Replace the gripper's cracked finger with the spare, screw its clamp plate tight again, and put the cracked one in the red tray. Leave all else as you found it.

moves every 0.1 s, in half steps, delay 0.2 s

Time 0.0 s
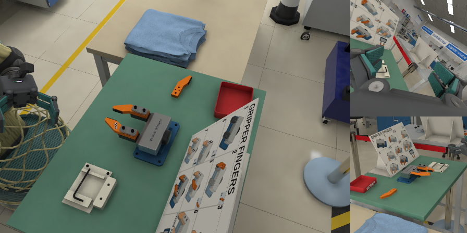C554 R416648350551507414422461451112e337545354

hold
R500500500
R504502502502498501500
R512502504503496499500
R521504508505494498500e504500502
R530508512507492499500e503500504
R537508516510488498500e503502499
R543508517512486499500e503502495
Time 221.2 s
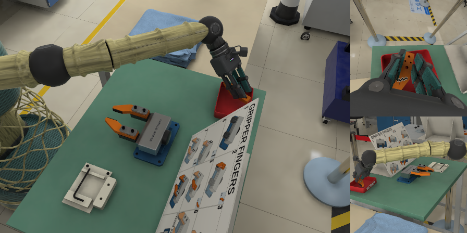C554 R564683408553572455435500424025e420642394

R498530499
R498526499
R500518500
R499512502
R499508502
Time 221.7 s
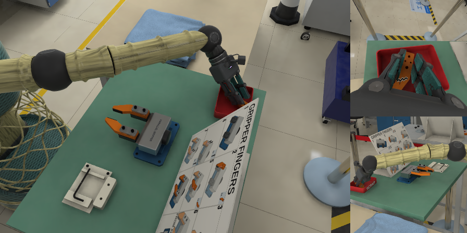C554 R564691408553572455435500424025e421645393

hold
hold
R500502500
hold
hold
hold
R500500500
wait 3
R500500500500500500513
hold
hold
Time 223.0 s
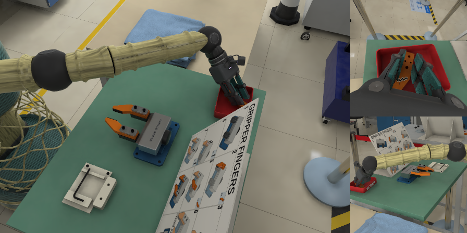C554 R564691408553572455435500424025e421645393

hold
hold
hold
R500488500
R500474500
R496450500
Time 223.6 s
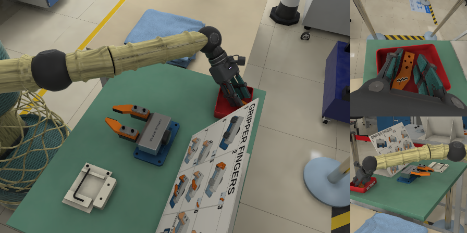C554 R564690408553572455435500424038e421645393

R487432500500500500540
R468426497500500500540
R447428494500500500540e482418420
R436434490500500500540e477420411
R433436491500500500533e472422421
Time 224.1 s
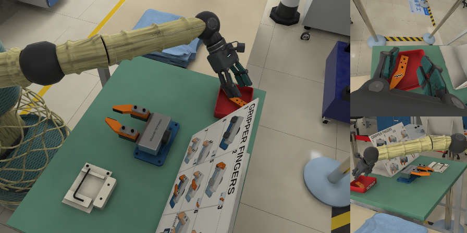C554 R557674408553571455435500424079e418630383

R434440494e471428437
R437444496501500503500e470438447
R453458497e478458462
R470472498
R485488499
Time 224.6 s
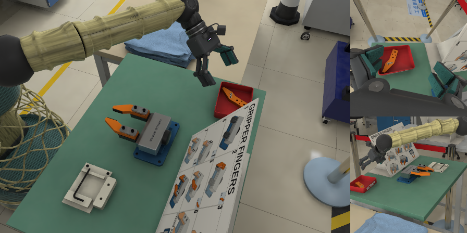C554 R541658406554571455436500423112e410612367

hold
hold
hold
hold
hold
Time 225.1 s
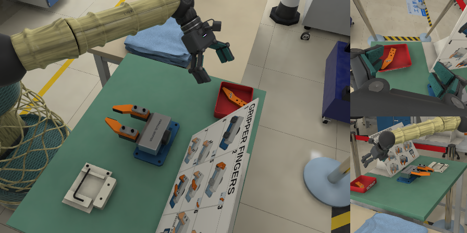C554 R539657406553572455435500424112e409610365

hold
hold
hold
hold
hold
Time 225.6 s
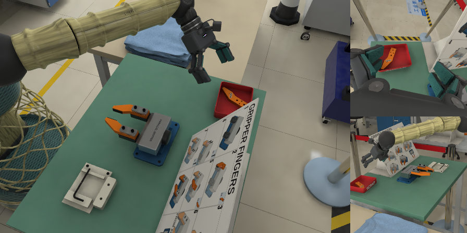C554 R539657406553572455435500424112e409611365

hold
hold
hold
hold
hold
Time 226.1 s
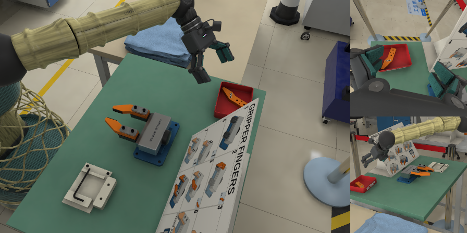C554 R539657406553572455435500424112e409611365

done
